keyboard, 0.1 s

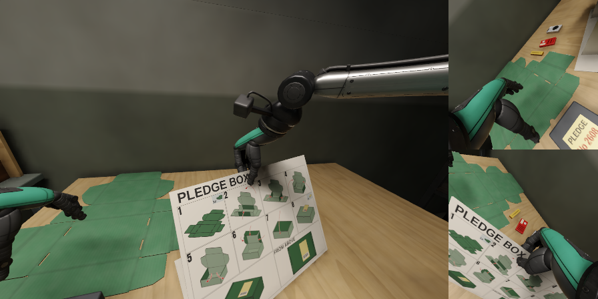R 68 204 315, 8 99 -15, -54 17 83, 0, tips 15 38 124, 20 52 124, 4 53 124, -13 52 122, -28 55 110. L -321 279 197, 0 100 0, -14 0 -99, 96, tips 15 12 123, 21 -106 124, 4 -106 125, -13 -107 122, -28 -104 102. Base. Head -12 9. Camera 452, 2 38 93, 100 -5 0

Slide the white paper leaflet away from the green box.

R> d1
